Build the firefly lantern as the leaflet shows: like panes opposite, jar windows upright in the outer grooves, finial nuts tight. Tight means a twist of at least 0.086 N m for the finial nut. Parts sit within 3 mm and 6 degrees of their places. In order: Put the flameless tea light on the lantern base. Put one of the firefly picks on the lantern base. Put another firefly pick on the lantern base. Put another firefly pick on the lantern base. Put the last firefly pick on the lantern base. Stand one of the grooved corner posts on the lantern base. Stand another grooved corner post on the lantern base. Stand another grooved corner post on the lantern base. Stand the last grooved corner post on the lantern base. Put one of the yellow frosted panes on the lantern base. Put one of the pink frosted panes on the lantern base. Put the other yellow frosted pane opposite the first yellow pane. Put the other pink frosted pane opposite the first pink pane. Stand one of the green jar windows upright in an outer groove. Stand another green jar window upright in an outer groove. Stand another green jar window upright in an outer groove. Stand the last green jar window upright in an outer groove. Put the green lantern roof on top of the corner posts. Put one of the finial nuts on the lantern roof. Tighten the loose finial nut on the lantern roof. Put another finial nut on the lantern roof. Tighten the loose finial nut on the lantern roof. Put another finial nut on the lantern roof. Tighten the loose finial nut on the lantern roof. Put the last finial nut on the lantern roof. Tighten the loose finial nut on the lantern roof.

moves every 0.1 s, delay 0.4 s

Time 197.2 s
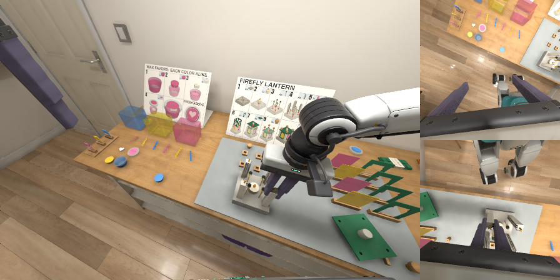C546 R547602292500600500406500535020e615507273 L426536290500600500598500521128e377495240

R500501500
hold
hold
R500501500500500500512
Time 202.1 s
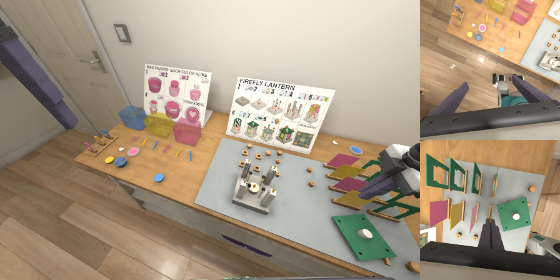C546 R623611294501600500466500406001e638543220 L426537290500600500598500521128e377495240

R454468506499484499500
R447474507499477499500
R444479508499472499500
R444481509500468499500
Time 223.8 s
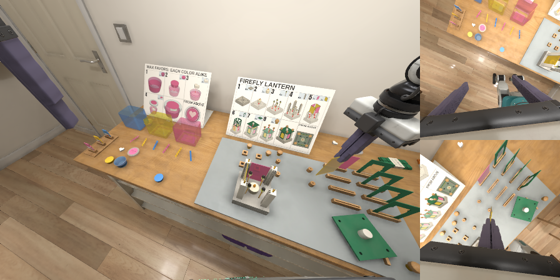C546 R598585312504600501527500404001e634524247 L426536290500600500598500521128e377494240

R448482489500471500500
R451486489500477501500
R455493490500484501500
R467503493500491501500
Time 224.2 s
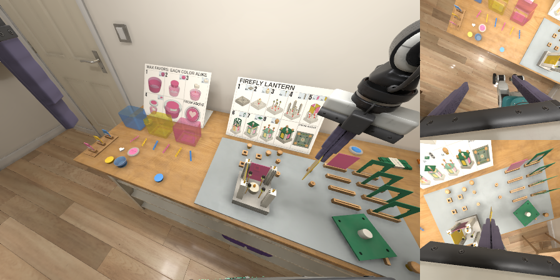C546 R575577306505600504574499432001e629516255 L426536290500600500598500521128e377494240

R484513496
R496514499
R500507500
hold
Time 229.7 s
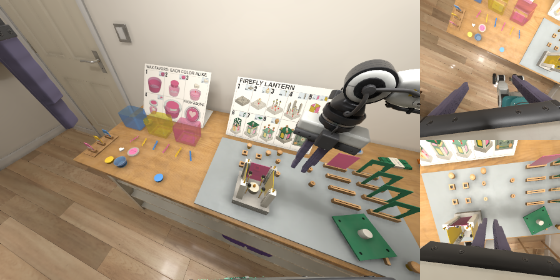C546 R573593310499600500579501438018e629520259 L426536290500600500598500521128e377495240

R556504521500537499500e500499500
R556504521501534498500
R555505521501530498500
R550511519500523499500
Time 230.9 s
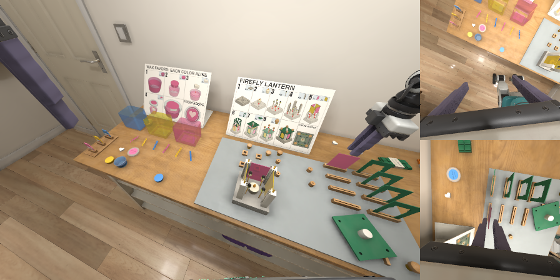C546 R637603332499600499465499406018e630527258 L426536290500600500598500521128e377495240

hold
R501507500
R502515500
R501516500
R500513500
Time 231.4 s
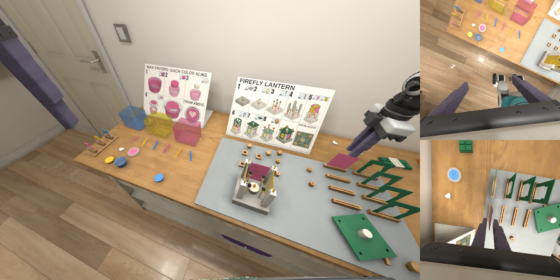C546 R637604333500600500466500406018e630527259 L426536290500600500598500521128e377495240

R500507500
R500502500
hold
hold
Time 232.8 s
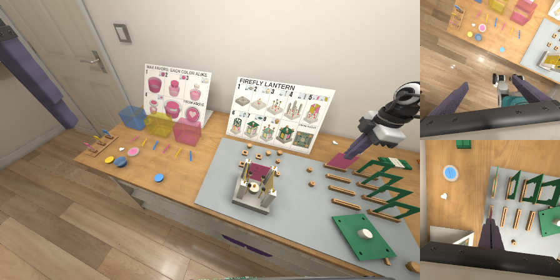C546 R638611333500600500466500406001e630529259 L426536290500600500598500521128e377495240

R479462492e503488490
R466466487
R456473484
R451479482499500499500
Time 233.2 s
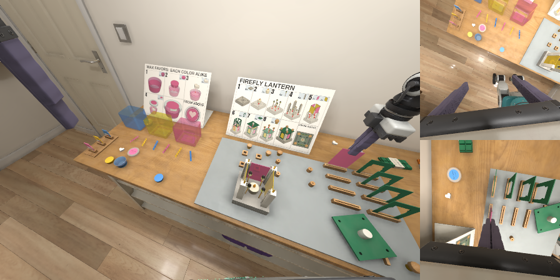C546 R636602332500600500466500406001e630527258 L426537290500600500598500521128e377495240

R449483481
R448485481
R448486481499500500500
R448486481498500499500e494487509
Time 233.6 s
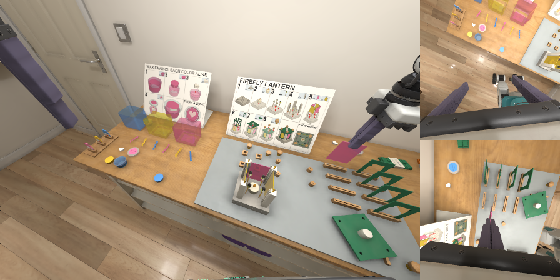C546 R620588327501600500466501406001e632523253 L426536290500600500598500521128e377494240

R448485481e491484513
R447486481499500500500e488482515
R447486481499500500500
R448486481499500500500
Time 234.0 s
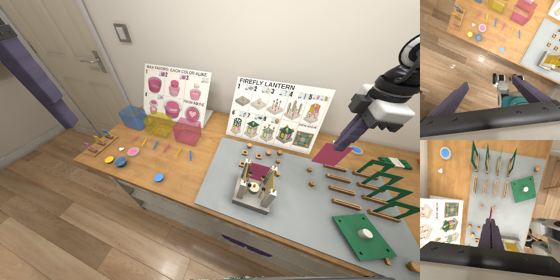C546 R598581318503600500466501406001e632521252 L426536290500600500598500521128e377494240

R447485481499500500500
R447485481499500500500
R447487481499500500500e471475523
R447489481499500500500e467474522
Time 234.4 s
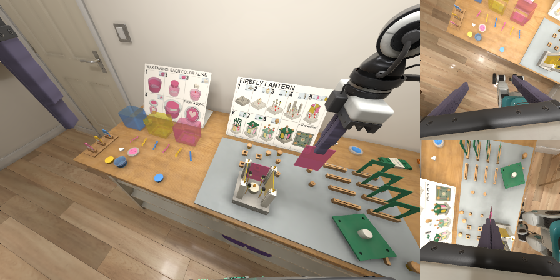C546 R575574310505600499466501406001e627513258 L426536290500600500598500521128e377494240

R450496482499500500500e467479521
R457507484e470487519
R470515489
R486519495
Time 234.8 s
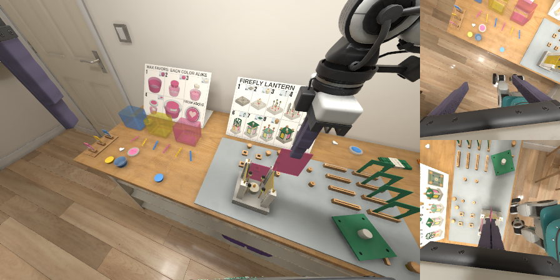C546 R552569302507600499466501406001e616503268 L426536290500600500598500521128e377495240

R496516499
hold
hold
hold
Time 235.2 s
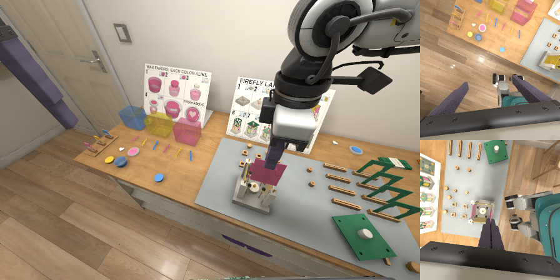C546 R536572296508600498466501406001e604497277 L426536290500600500598500521128e377494240

hold
hold
hold
hold
hold
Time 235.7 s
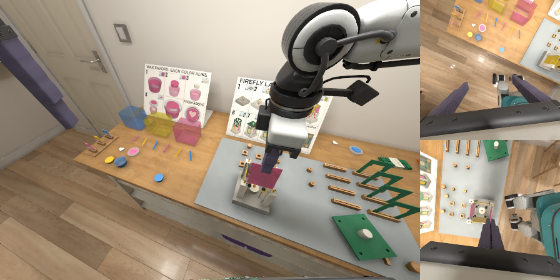C546 R536575296507600498466500406001e603498278 L426536290500600500598500521128e377495240

hold
R500502501
R500504501
R500504500
R500504500
R499504500
R499503500
R499502500
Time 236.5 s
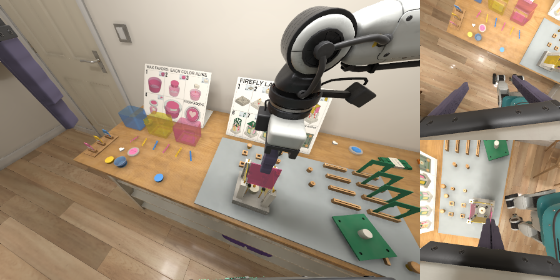C546 R536576296506600498466500406001e603499278 L426536290500600500598500521128e377495240

R498502501
R498502501
R499503500
R501504500
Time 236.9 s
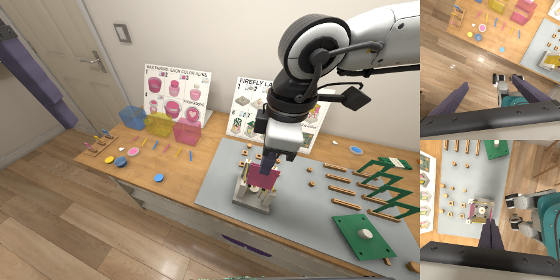C546 R535577296507600498466500406001e603499279 L426536290500600500598500521128e377495240

R502504499501500502500
R502503499501500503500
hold
hold
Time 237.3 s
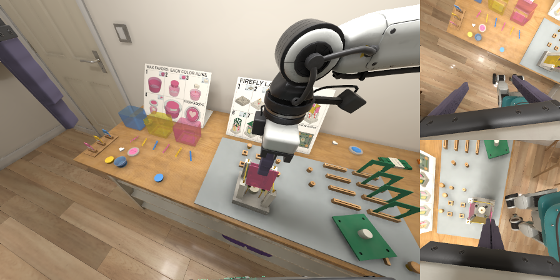C546 R535579296507600498466500406001e602499280 L426536290500600500598500521128e377495240

R500500500
hold
R501504500500501501500
R503514499501501503500
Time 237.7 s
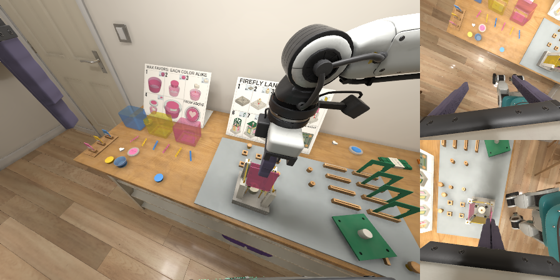C546 R535580296504600499466500406001e605501279 L426536290500600500598500521128e377495240

R504523499501500504500
R502528499
R500530500e499508506
R499530500501500500500e496508507
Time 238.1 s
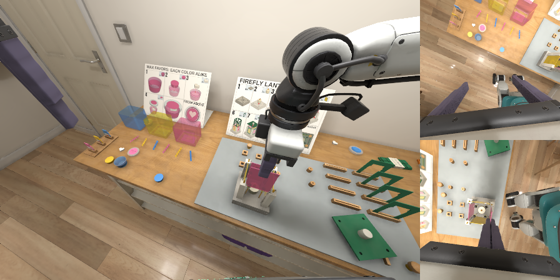C546 R536581296503600499465500406001e605501278 L426536290500600500598500521128e377495240

R500527500
R501521500
R500514500
R500507500
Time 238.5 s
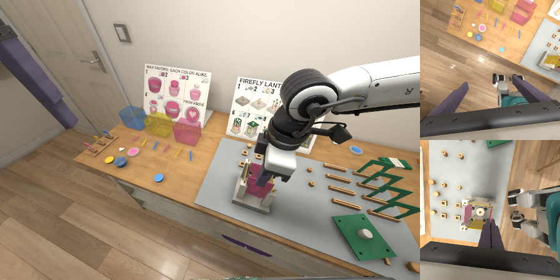C546 R537594296500600499465499406001e608507279 L426536290500600500598500521128e377494240

hold
hold
R500500500500500500517
hold
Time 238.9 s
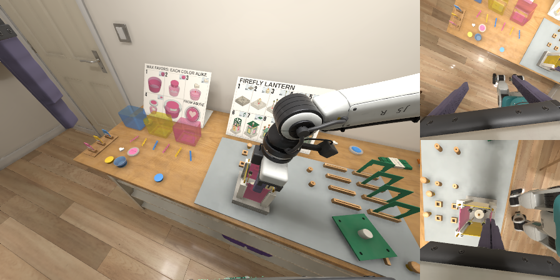C546 R537602296500600500465500406001e607511282 L426536290500600500598500521128e377494240

hold
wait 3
R500499500
R500489499
R503476499
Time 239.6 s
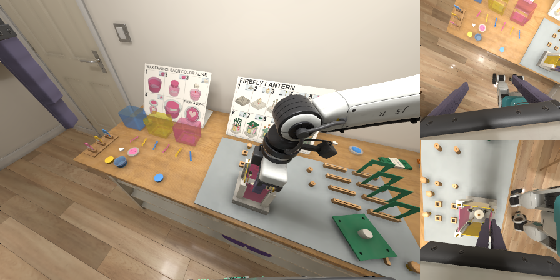C546 R537602296500600500465500406017e607511282 L426536290500600500598500521128e377494240

R520475498
R541483496e537503465
R553492495e543512456
R556498495
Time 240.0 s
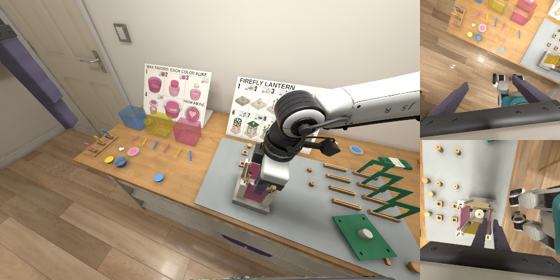C546 R537599296500600500465500406018e607510282 L426536290500600500598500521128e377494239

R557501495
R557502495
R557503494
R558502494
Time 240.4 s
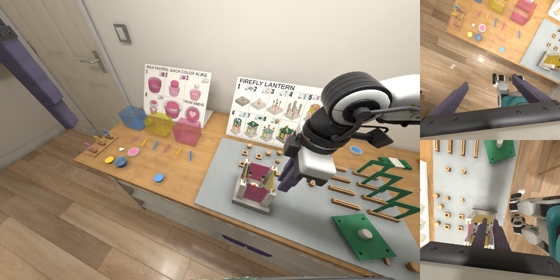C546 R555592294499600500465500406018e621512267 L426536290500600500598500521128e377495240

R558502495
R558503495
R558503495e501528464
R558502495e498527472
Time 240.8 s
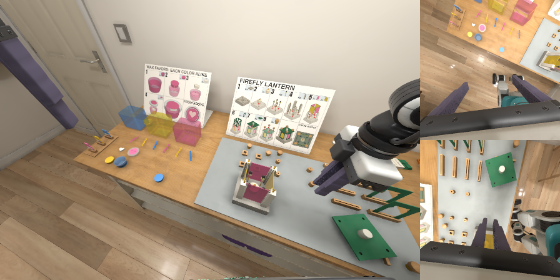C546 R580593291499600500465500406018e635526243 L426536290500600500598500521128e377495240

R558502495e497518477
R558503494e497510480
R558503494
R558504495
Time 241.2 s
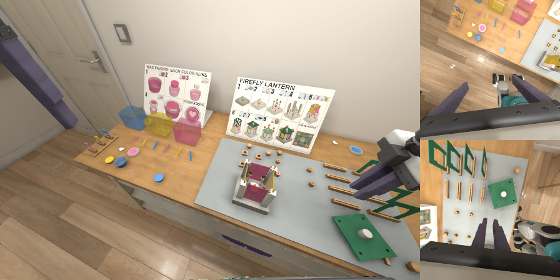C546 R605594289499600500465500406018e638541224 L426536290500600500598500521128e377495240

R553509496
R546514496
R533516497
R519517499
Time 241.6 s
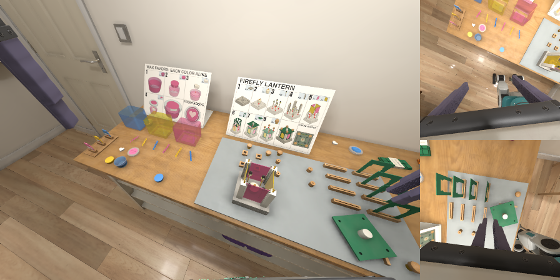C546 R630595286499600500465500406018e637547214 L426536290500600500598500521128e377495240

R508512500
hold
hold
hold
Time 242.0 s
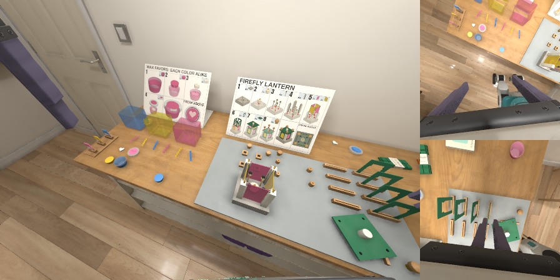C546 R647601284499600500465500406018e636547212 L426536290500600500598500521128e377495240

hold
R502506500
R503512500500499500500
R502513500
R500510500
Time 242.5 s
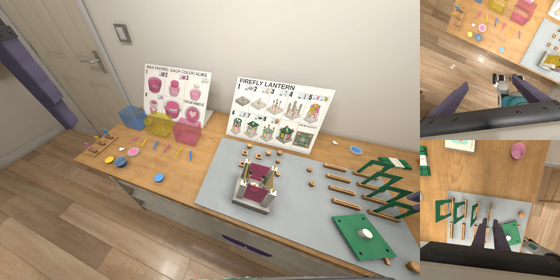C546 R648603284500600500465500406018e636547211 L426536290500600500598500521128e377495240

R500505500
hold
hold
R500500500500500500482
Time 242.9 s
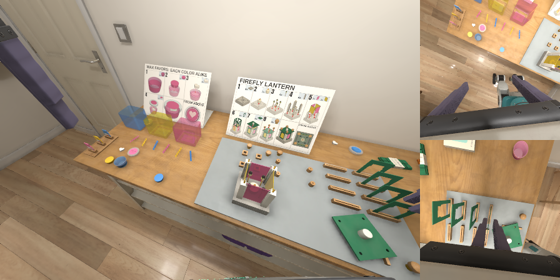C546 R649607284500600500466500406018e636547211 L426536290500600500598500521128e377495240

hold
hold
hold
R500498500
R500489500
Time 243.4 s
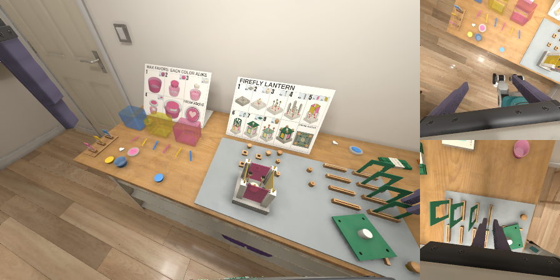C546 R649609284500600500466500406018e636547211 L426536290500600500598500521128e377495240

R498479501
R488473504
R476470508
R463473511
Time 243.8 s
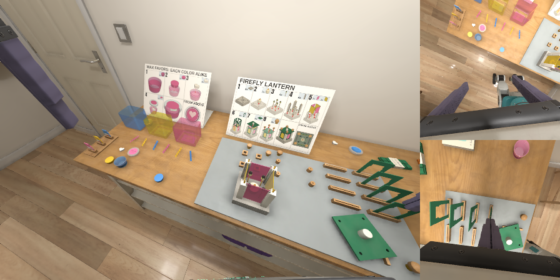C546 R649608284500600500466500406001e636547211 L426536290500600500598500521128e377495240

R454477514499500499500
R450481515
R449483515
R448483516500500500500
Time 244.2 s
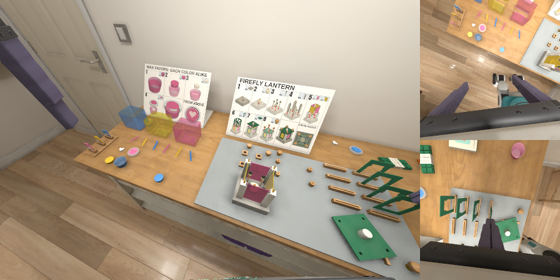C546 R644597286500600500466500406001e637545213 L426536290500600500598500521128e377495240

R448483516
R448483516499500500500
R449483516e493475539
R449483516500500499500e490471539
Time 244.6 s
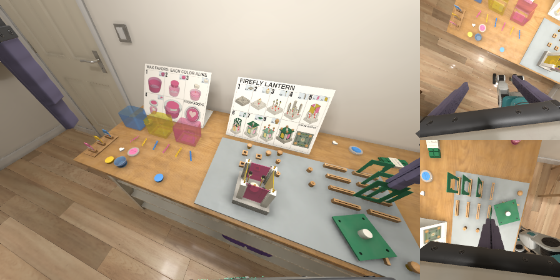C546 R622588293502600500466500406001e638539222 L426536290500600500598500521128e377494240

R449483515
R448483515500500500500
R448483516499501500500
R448483516
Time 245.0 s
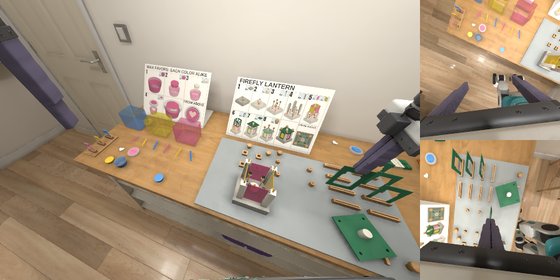C546 R599580300503600498466500406001e637529239 L426536290500600500598500521128e377494240

R449484516500500500500e468474537
R449485516e464476535
R449488516500500500500e462479532
R454499514
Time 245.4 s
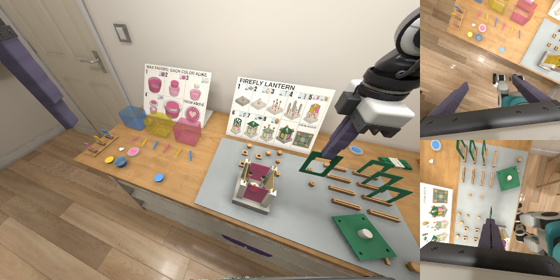C546 R576573307506600498465500406001e628516259 L426536290500600500598500521128e377494240

R463509511
R480516507
R494518503
R500512500
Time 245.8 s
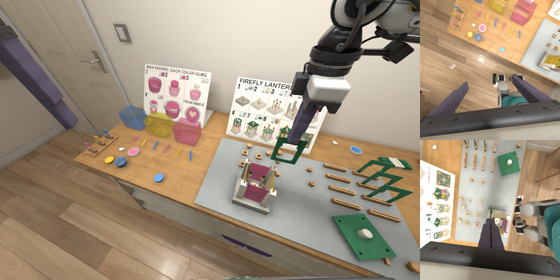C546 R553566314507600497465499406001e612505275 L426536290500600500598500521128e377494240

hold
hold
hold
hold
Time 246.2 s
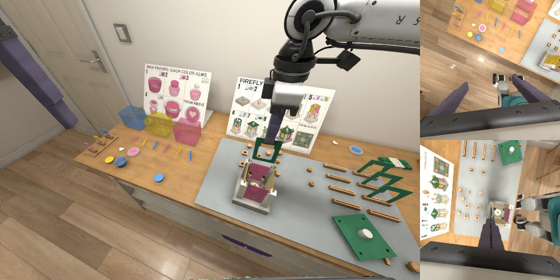C546 R543572317507600497465499406001e604506282 L426536290500600500598500521128e377494240

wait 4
R500502500
R501504500501499499500
R501505500
R500505501500500500500
R499504501
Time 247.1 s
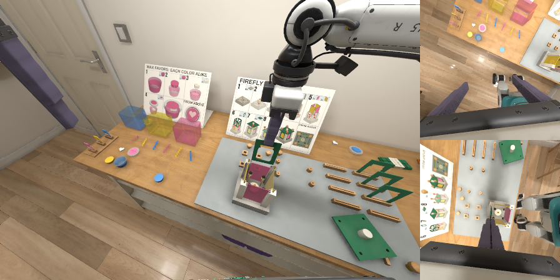C546 R543573317506600497465500406001e604506282 L426536290500600500598500521128e377495240

hold
R499502500
R498502501
R499502501
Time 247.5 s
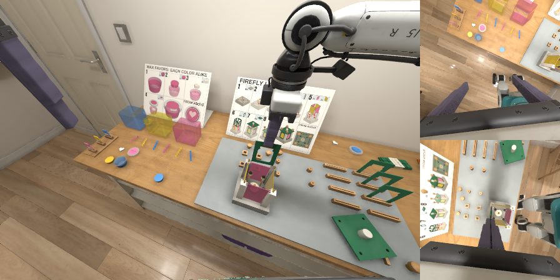C546 R543575317507600498466500406001e604507282 L426536290500600500598500521128e377495240

R500503500
R501505499500500501500
R502506499501500502500
R499501501500500500500
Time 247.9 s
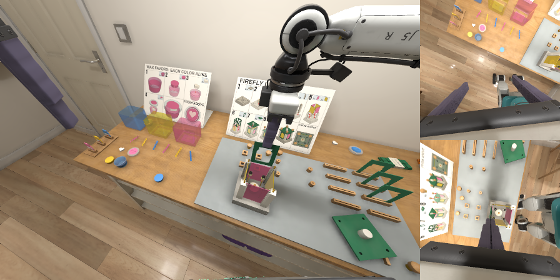C546 R543576318507600498466500406001e604507283 L426536290500600500598500521128e377495240

hold
hold
hold
hold
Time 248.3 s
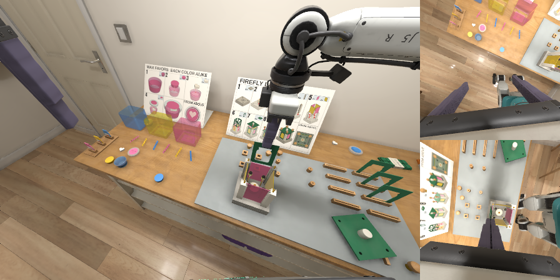C546 R543576318506600499466501406001e605508283 L426536290500600500598500521128e377495240

R500500500
hold
R500497499
R502491498499500500500
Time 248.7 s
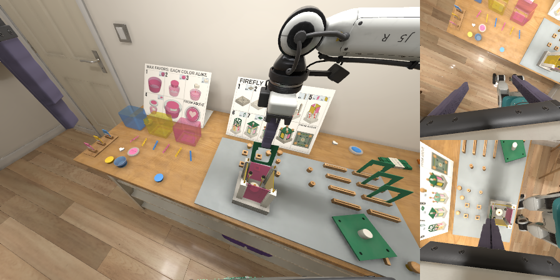C546 R542576318507600498466501406001e604508283 L426536290500600500598500521128e377495240

R503489498
hold
hold
hold
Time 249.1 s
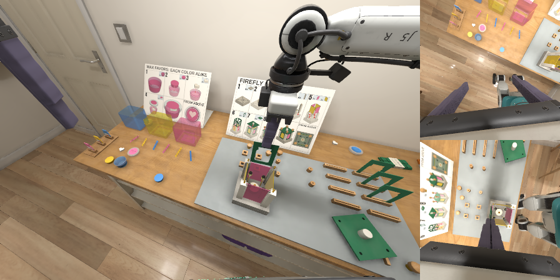C546 R543575317507600498466500406001e604508283 L426536290500600500598500521128e377494240

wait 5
R500502500500501500500
R500504500
R500505500
R500504501
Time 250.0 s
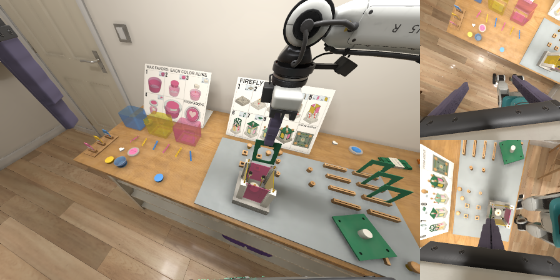C546 R543573317507600497466500406001e604507282 L426536290500600500598500521128e377495240

R499503501
hold
R499502501
R499503501
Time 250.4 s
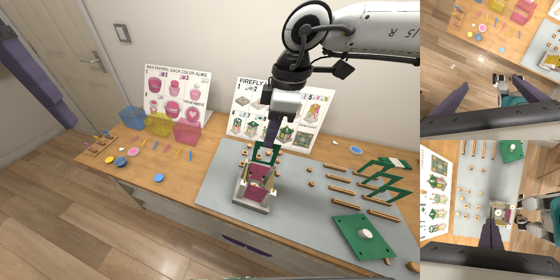C546 R543575317507600497465500406001e604507282 L426536290500600500598500521128e377495240

R499504500
R500504499500500501500
R502504499501500502500
R503503499501500502500
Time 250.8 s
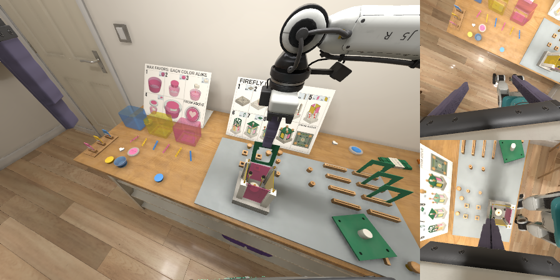C546 R543576318507600497465500406001e604508283 L426536290500600500598500521128e377495240

hold
R500500500500500501500
hold
hold
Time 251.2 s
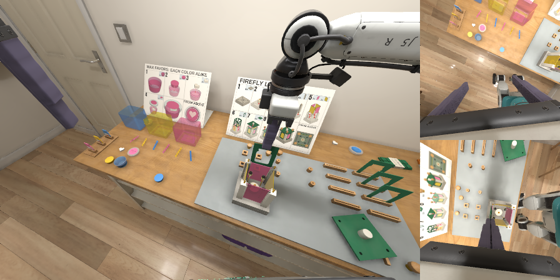C546 R543578317505600498465500406001e605509282 L426536290500600500598500521128e377495240

R502509499501499502500
R504520499502499504500
R504526499501500503500
R502528500
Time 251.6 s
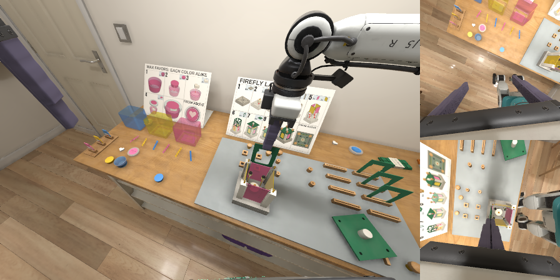C546 R543578317504600498465500406001e606509282 L426536290500600500598500521128e377495240

R500529500
R499527500e500508503
R500522500e498505503
R500515500
